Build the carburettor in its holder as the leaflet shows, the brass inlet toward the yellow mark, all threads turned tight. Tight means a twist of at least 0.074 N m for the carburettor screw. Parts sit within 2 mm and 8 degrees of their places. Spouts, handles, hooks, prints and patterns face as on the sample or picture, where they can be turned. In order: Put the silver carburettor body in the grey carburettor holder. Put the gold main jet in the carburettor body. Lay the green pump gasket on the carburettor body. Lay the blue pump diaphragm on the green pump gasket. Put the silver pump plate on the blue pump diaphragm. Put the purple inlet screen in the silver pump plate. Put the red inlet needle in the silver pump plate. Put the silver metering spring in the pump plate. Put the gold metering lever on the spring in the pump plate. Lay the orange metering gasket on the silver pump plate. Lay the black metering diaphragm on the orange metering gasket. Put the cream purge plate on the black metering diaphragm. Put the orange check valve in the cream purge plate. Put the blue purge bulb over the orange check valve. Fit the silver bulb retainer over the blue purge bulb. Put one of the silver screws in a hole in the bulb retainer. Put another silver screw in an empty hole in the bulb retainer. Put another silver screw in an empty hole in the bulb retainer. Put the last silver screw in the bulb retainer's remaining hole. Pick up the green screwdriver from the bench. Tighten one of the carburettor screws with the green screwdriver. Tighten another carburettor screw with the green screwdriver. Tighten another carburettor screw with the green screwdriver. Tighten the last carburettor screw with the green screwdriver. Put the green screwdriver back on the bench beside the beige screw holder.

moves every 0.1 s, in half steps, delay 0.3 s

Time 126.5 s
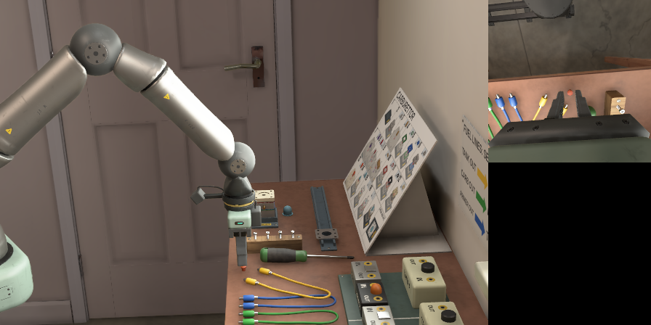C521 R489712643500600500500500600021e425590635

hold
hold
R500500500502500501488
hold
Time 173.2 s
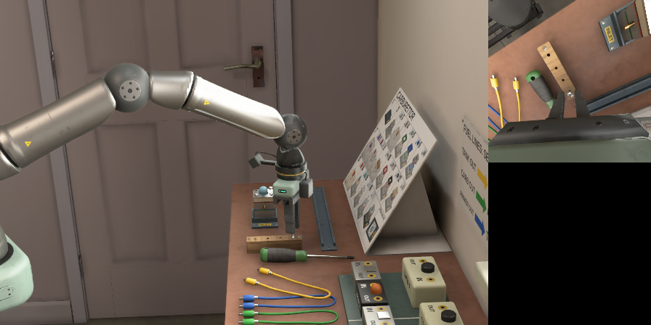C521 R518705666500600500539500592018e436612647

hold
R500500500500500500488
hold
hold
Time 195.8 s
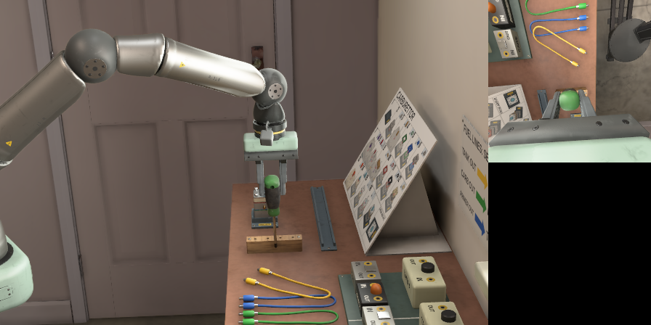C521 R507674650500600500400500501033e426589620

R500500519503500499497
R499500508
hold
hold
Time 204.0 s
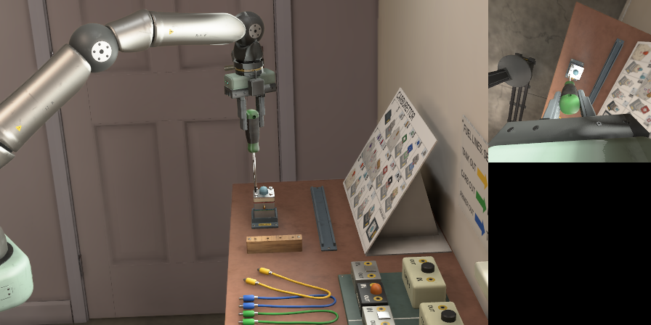C521 R498655704500600500586500550032e419593658

R501500496500384500500
R501498498500384500500
R501498498500384500500
R501498498500384500500
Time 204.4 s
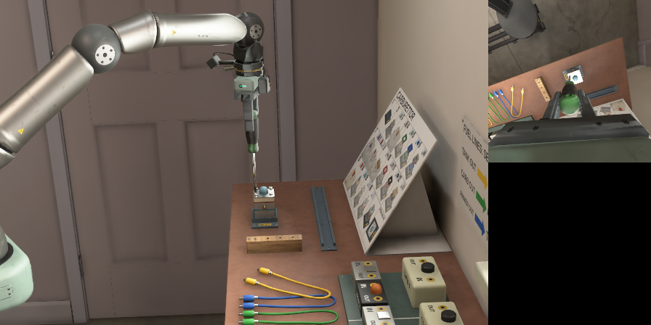C521 R497656703500600500515500599032e421593655

R501500498500384500500
R503500499502384501500e514508479
R502500501502384501500
R502498501500384500500
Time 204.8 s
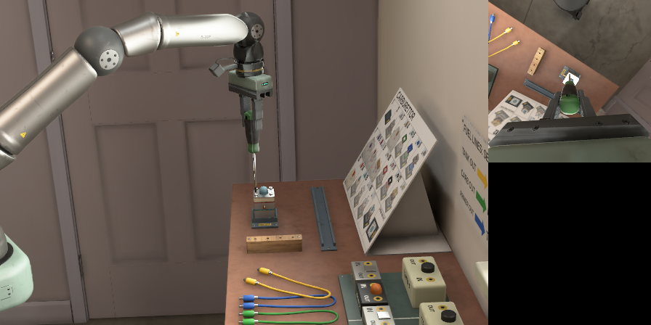C521 R498655703500600500432500573032e423594652

R501498503501384498500
R502500501500384500500
R500500500500384500500
R501500503500384500500
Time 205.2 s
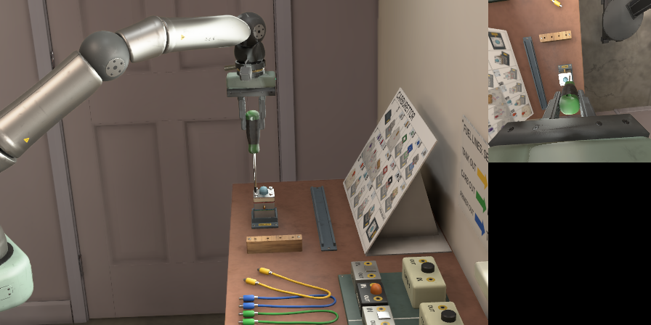C521 R498655703499600500400499492032e426596648

R501498503501384498500
R501500503500390500500
R500508500500422500500
R500516500502466501500
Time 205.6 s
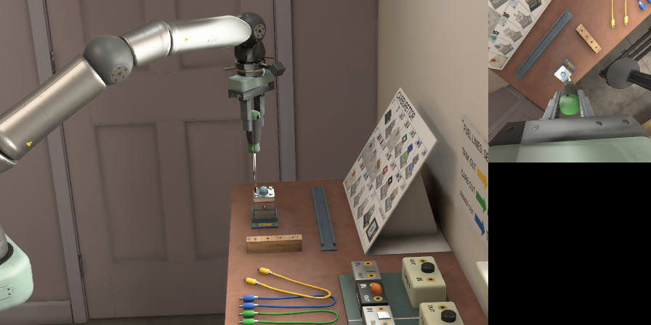C521 R498656703499600500435500424032e428598647

R498512499502532501500e504502495
R498506499500586500500
R500506500499608502500
R500506500499614502500
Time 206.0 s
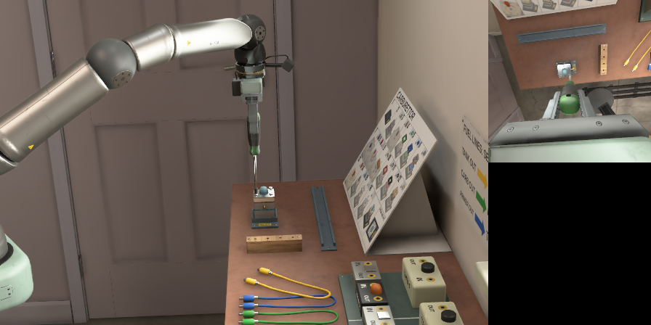C521 R498657703500600500498500400032e429599645

R498506499500614500500
R496506499500614500500
R497506501500614500500
R497506501499614502500
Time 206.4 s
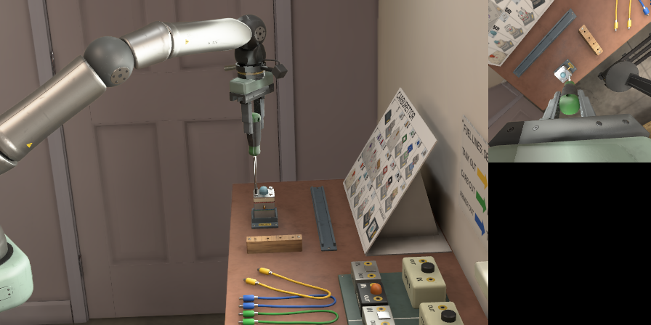C521 R498657703500600500431500428032e428598646

R497506501500614500500
R497506501500614500500
R499506502502614501500
R499506502502614501500e495496509
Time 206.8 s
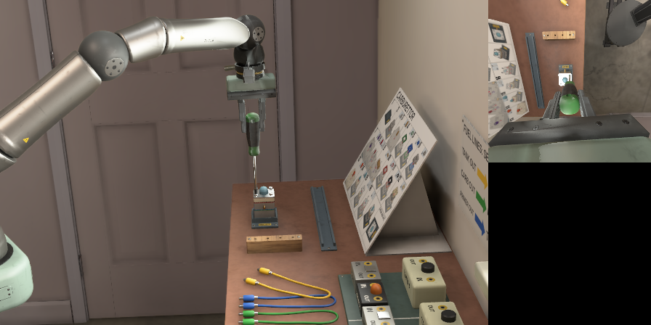C521 R498657703500600500400500505032e425595649

R499506504500614500500
R499506504500616500500
R499506504500616500500
R501506504500614500500
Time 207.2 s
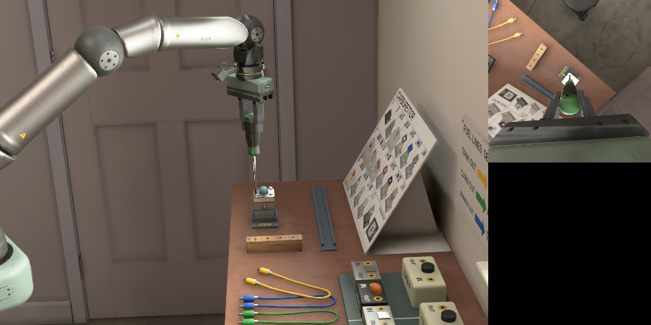C521 R497657703500600500439500579032e423594651

R501506503500614500500
R501506503500614500500
R501506503500614500500
R501506503500614500500
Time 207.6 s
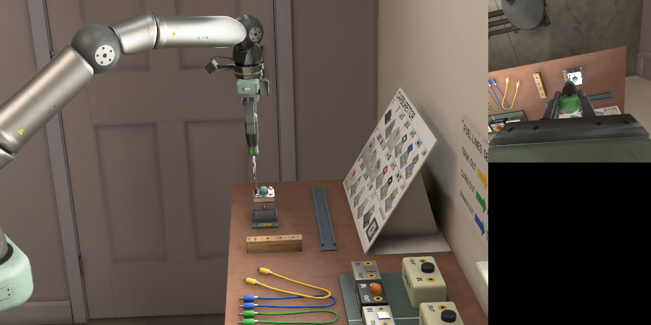C521 R497657703500600500521500598032e421593655

R501506503500614500500
R502506501500608500500
R502506501500566500500
R499506502500524500500
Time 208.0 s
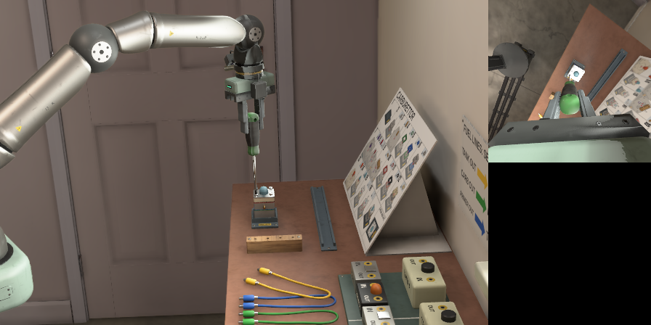C521 R497657704500600500588500548032e419594659

hold
R500506500
R500504500500498500500
R500496500500484500500
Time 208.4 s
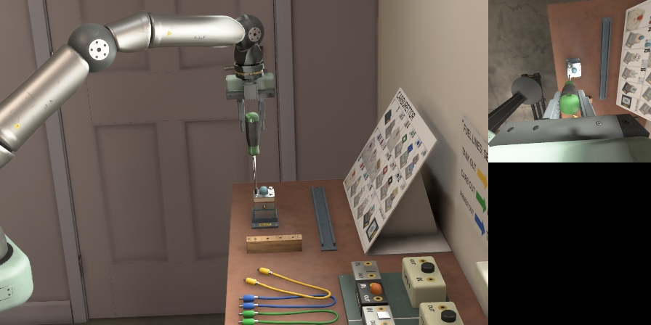C521 R498657704500600500600500500032e418594661

R500488500500464500500
R500486500502430501500
R498494499500398500500
R499498497500386500500e510496478
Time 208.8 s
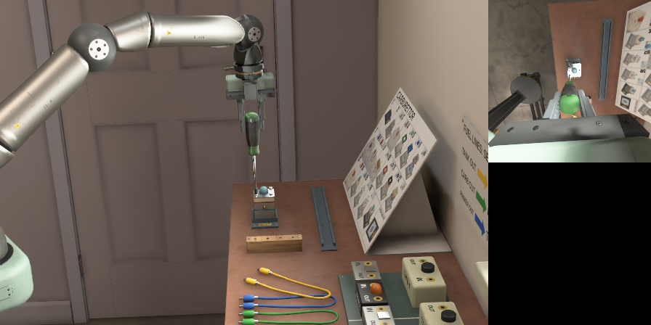C521 R498657704500600500600500502032e418594661

R499498497500386500500
R499498497500386500500
R498500499500384500500
R501500498500384500500
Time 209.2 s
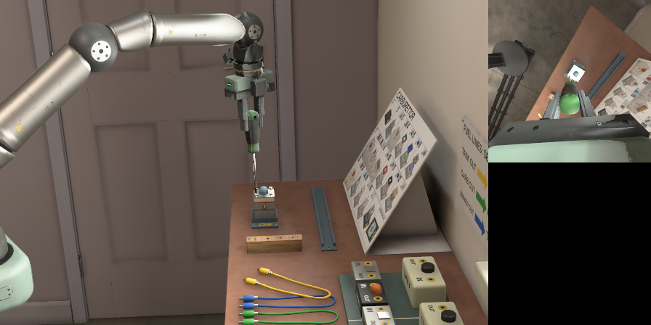C521 R497656704500600500573500568032e419593658

R501500496500384500500
R501500498500382500500
R500498500500384500500
R503498499500384500500
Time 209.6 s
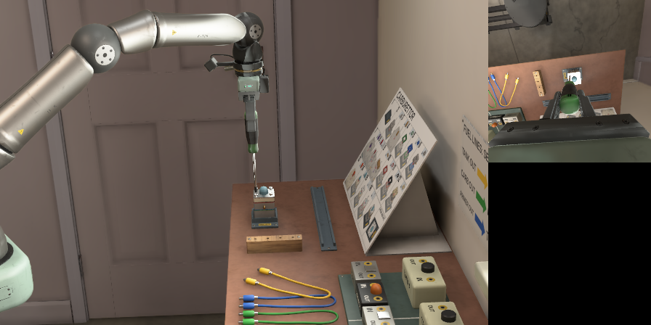C521 R497656703500600500493500600032e421593654

R503498499500384500500
R503500499500384500500
R502500501500384500500
R502498501500384500500e514512484
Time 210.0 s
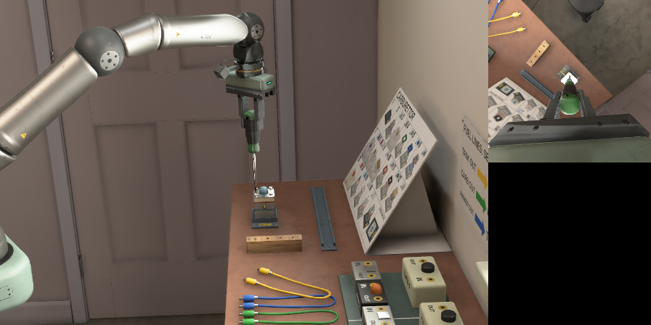C521 R498656703500600500417500556032e424594651

R502498501500384500500
R502500501500384500500
R501500503500384500500
R499498502502384501500
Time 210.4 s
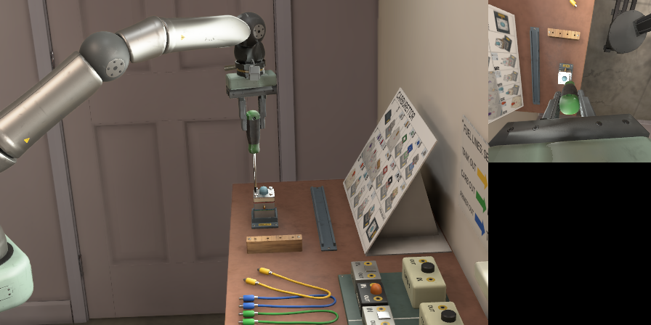C521 R498656703499600500402499482032e426596648

R499500502502390501500
R499510502501422498500
R499516502500466500500
R500510500500530500500
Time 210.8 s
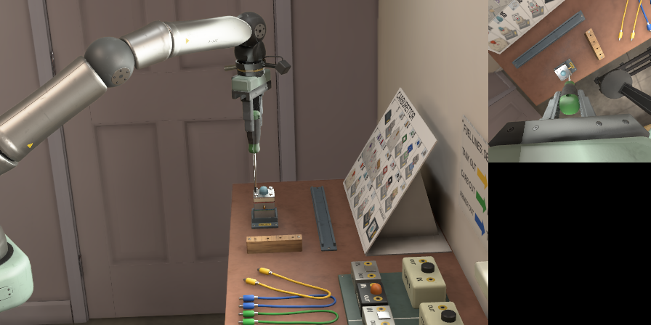C521 R498656703499600500463500407032e429599646

R501508498500586500500
R498506499500610500500
R498506499499614502500
R498506499499614502500
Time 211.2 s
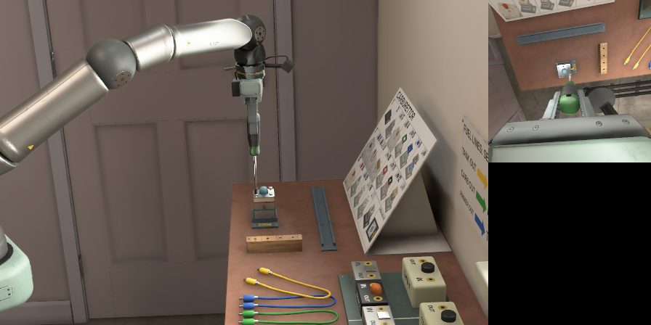C521 R498657703500600500487500401032e429599645

R498506499500614500500
R497506501500614500500e494496506
R497506501499614502500
R497506501502614501500
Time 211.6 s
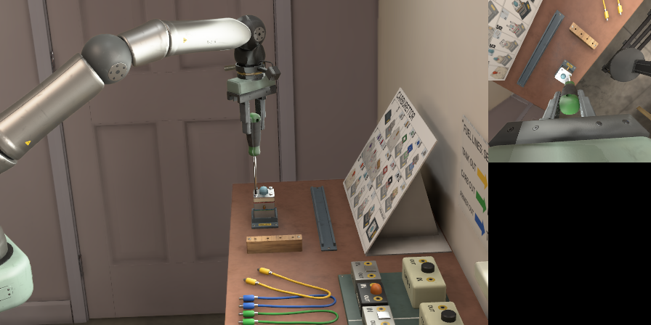C521 R498657703500600500417500444032e427597647

R497506501502614501500
R499506502502614501500
R499506504499614502500
R499506504500614500500
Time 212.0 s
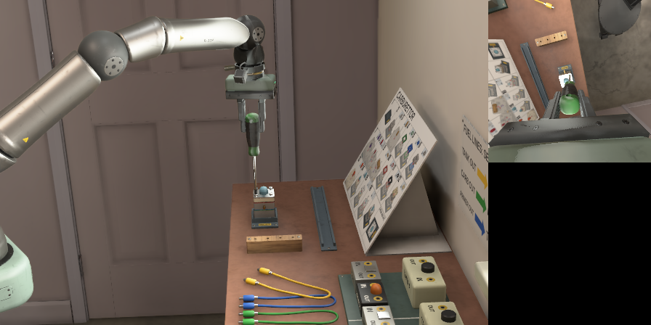C521 R498657703500600500404500526032e425595649

R499506504500614500500
R499506502502614501500
R501506503502614501500
R501506504500614500500
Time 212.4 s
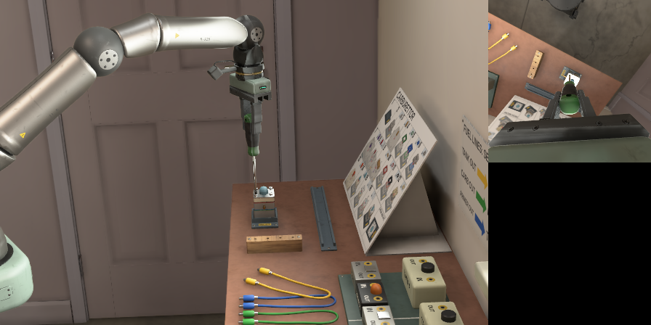C521 R497657703500600500457500590032e422594653

R501506504500614500500
R501506503500614500500
R501506503500614500500
R501506503500614500500
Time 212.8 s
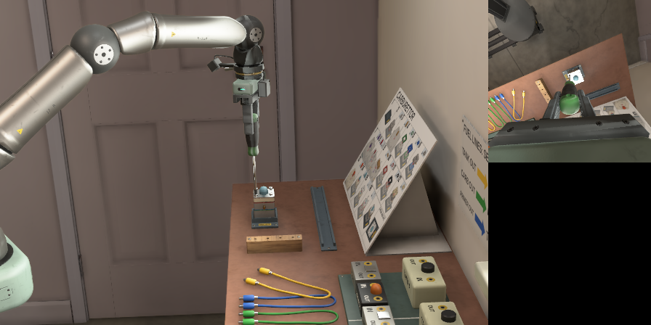C521 R497657703500600500541500591032e420594656

R501506503500606500500
R502506501500566500500
R502506501500524500500
hold
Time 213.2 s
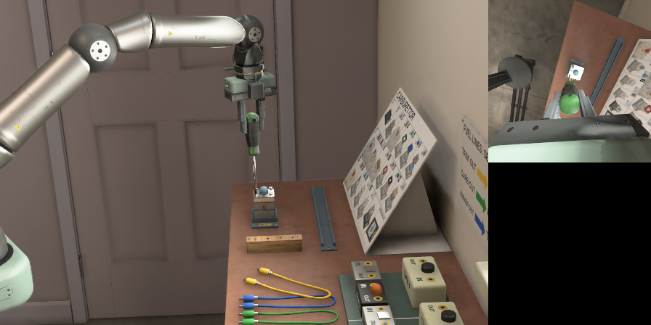C521 R497657704500600500596500528032e418594660

hold
R500496500500484500500
R500488500500462500500
R500486500500428500500e508496484
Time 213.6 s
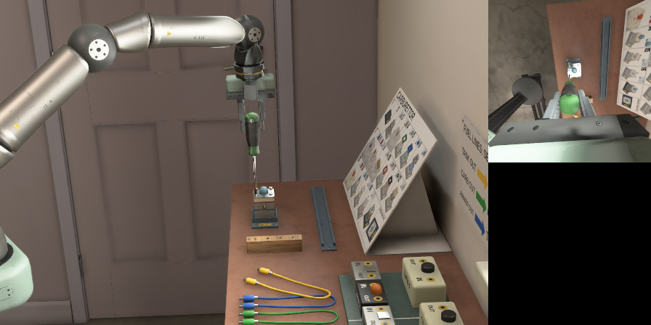C521 R498657704500600500600500499032e418594662

R498492499500398500500
R499498497500386500500
R499500497502386501500
R499498497502386501500
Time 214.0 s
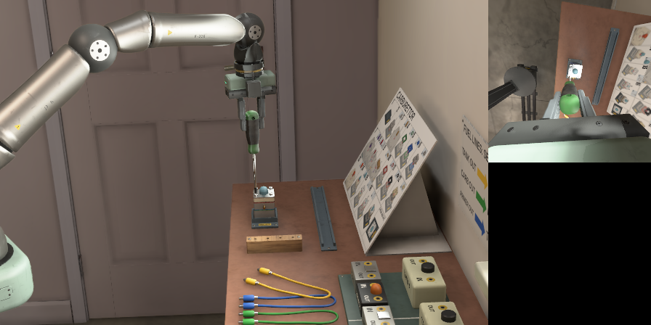C521 R498656704500600500595500531032e419594660

R499500497500384500500
R500500500500384500500
R501500498500384500500
R501498496500384500500
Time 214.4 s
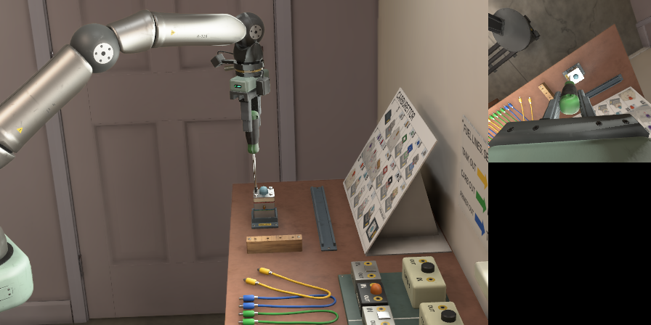C521 R497656703500600501547500588032e420593656

R501498498500384500500
R503500499500384500500
R503500499500384500500
R501498498500384500500
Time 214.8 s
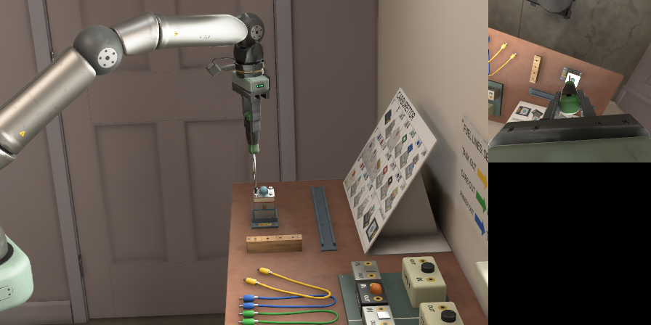C521 R497656703499600500460500592032e422594653

R502498501500384500500
R502498501502384501500e515510482
R501500503502384501500
R502500501501384498500
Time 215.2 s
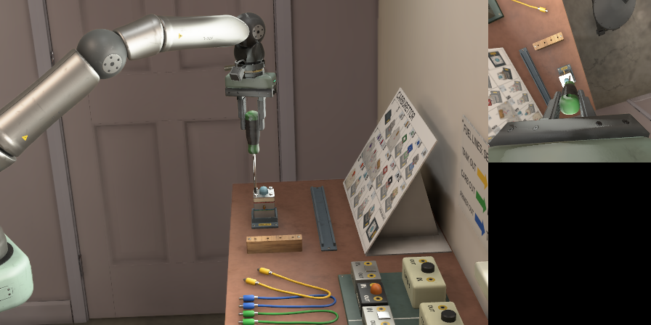C521 R498656703499600500401499515032e425595650

R501500503501384498500
R499498502500384500500
R499500502500390500500
R499510502500422500500
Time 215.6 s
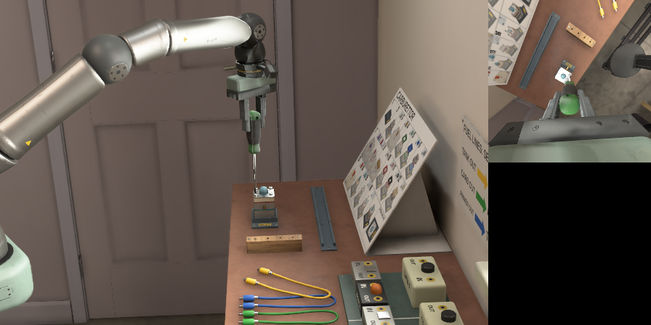C521 R498656703500600500427500432032e427597647

R500516500500466500500
R500512500500532500500
R501506498500586500500
R501506498499608502500
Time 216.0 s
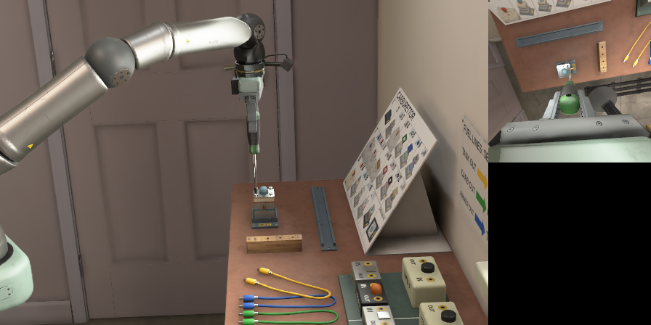C521 R498657703500600500495500400032e429599645

R500506500499614502500
R498506499500614500500
R498506499500614500500e494494506
R498506499500616500500
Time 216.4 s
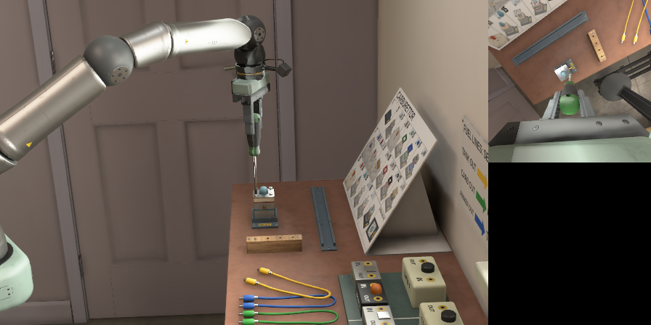C521 R498657703500600500458500409032e428598646

R497506501500614500500
R497506501500614500500
R499506502499614502500
R499506502500614500500
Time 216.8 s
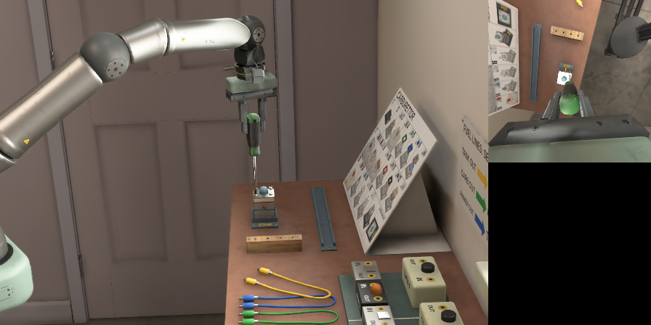C521 R498657703500600500404500473032e426596648

R497506501500614500500
R499506502500614500500
R499506504500616500500
R499506504500616500500
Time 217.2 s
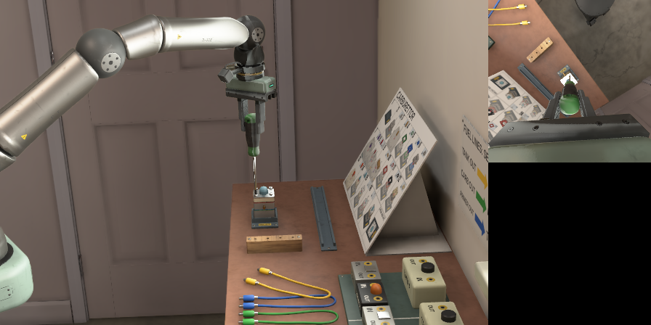C521 R498657703500600500423500564032e423594651

R501506503500614500500
R501506503500614500500
R501506503500614500500
R501506503500614500500
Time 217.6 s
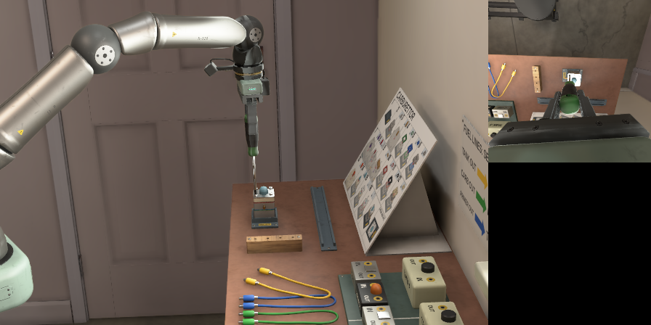C521 R497657703500600500489500599032e421593655

R501506503500614500500
R501506503500614500500e493502513
R501506503500608500500
R502506501500568500500
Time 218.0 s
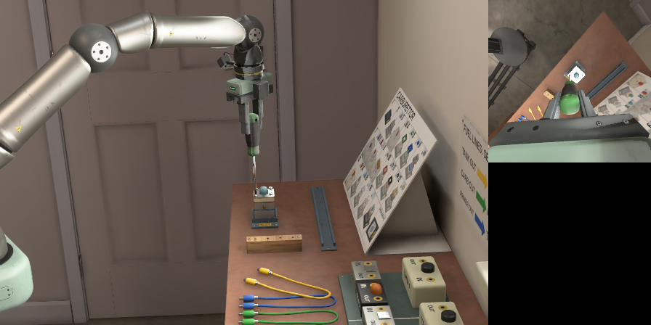C521 R497657703500600501575500566032e419594659

hold
R502506501500506500500
hold
hold
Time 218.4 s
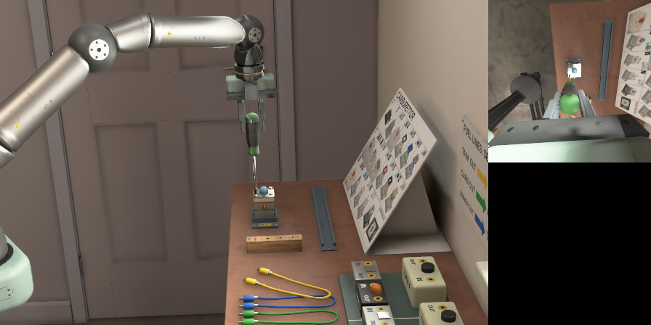C521 R498657704500600500600500501032e418594661

R500496500500484500500
R500488500500460500500
R498486499500428500500
R498492499501400498500
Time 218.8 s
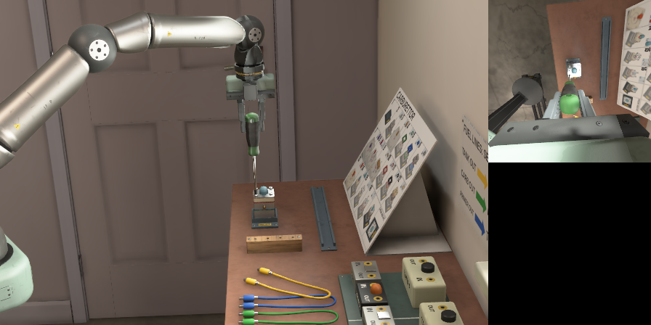C521 R498657704500600500600500499032e418594661

R498498499500386500500
R499500497500384500500
R501500498500384500500
R499498497500384500500
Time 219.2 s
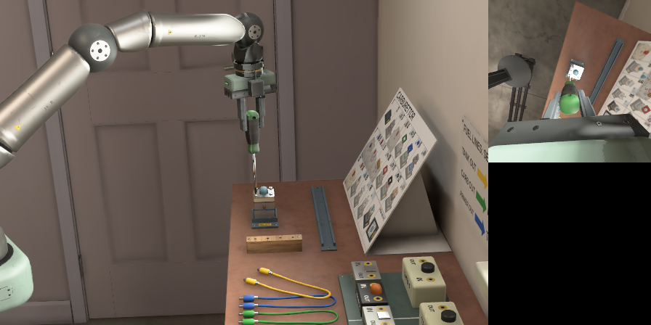C521 R497656704500600500587500550032e418593659

R499500497500384500500
R501498496500384500500
R501498498500384500500
R503500499500384500500e516506480
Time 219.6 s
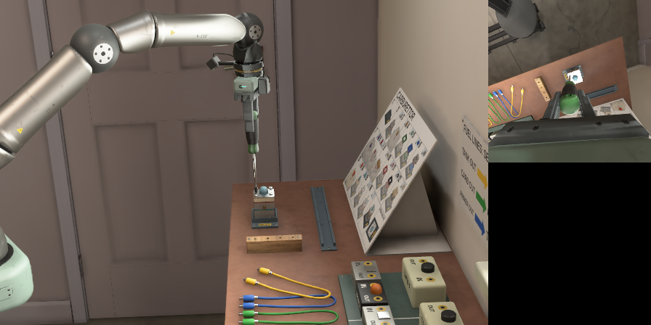C521 R497656703500600500515500599032e420593656

R502500501500384500500
R503498499500384500500
R500498500500384500500
R502500501500384500500
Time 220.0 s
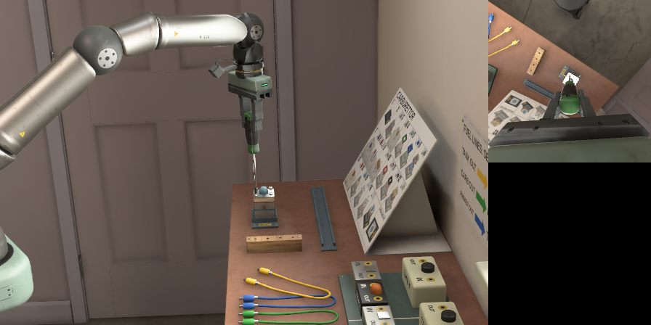C521 R497656703500600500441500580032e423594652

R502500501500384500500
R502498501500384500500
R502498501500384500500
R501500503500384500500
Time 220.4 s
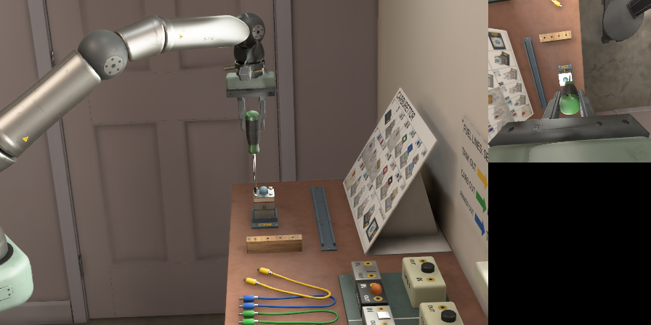C521 R498656703500600500400500492032e425596649

R499500502500384500500
R500500500502390501500
R499508502502424501500
R499516502500468500500
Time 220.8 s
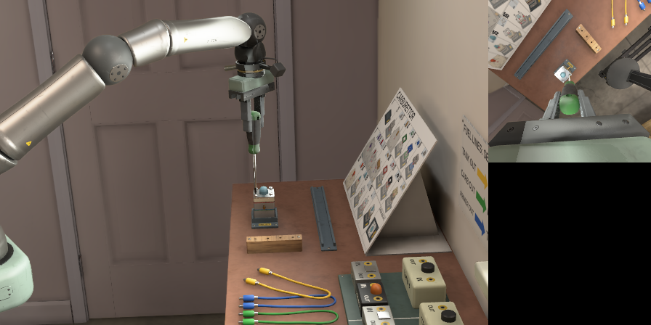C521 R498656703500600500444499417032e428598647

R500512500500530500500
R501506498500584500500
R501506498500608500500e494494504
R498506499500614500500
